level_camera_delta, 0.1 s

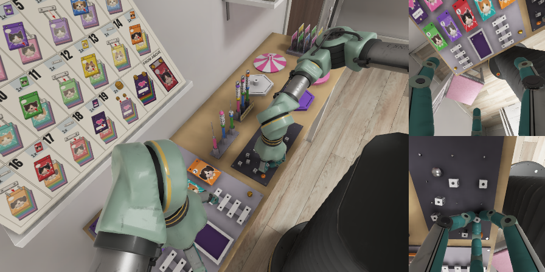R 124 685 385, 0 100 0, 42 0 -91, 10, tips 0 -12 146, 12 6 146, -12 6 146. L -91 443 109, 0 100 0, 60 0 80, 142, tips 0 82 147, 71 -41 147, -71 -41 147. Camera 699, -11 79 61, 99 14 0

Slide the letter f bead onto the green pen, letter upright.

R498479502499497501490t500503498i493496497m507497497 L500500500500500500500
